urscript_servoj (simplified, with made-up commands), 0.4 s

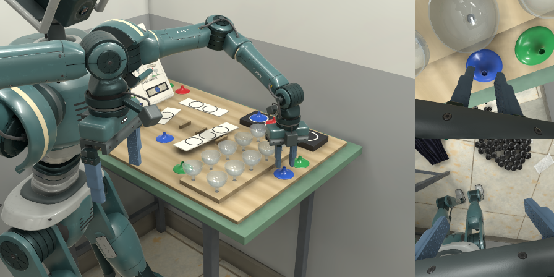R joints -10 126 36 122 -49 88 -134, 319 -267 357, 0 0 -100, 0 -100 0, 110. L joints 92 60 -114 91 -89 67 -28, 469 368 52, 0 0 -100, 85 53 0, 30. Torso joints 444. Base. Camera 719 -872 807, -32 82 -48, 93 36 -1
right: servoj([-0.1816, 2.1924, 0.6213, 2.1374, -0.8567, 1.5308, -2.3333])
right: rq_move(0)
left: servoj([1.6016, 1.0534, -1.9972, 1.5830, -1.5571, 1.1690, -0.4835])
left: rq_move(185)
set_torso([0.444])
set_base([0.000, 0.000, 0.0000])

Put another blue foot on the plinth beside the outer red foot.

right: servoj([-0.1828, 2.1936, 0.6216, 2.1365, -0.8565, 1.5302, -2.3335])
left: servoj([1.5785, 1.0423, -1.9994, 1.5659, -1.5609, 1.1477, -0.4798])
left: rq_move(238)
set_base([0.000, 0.000, -0.0001])
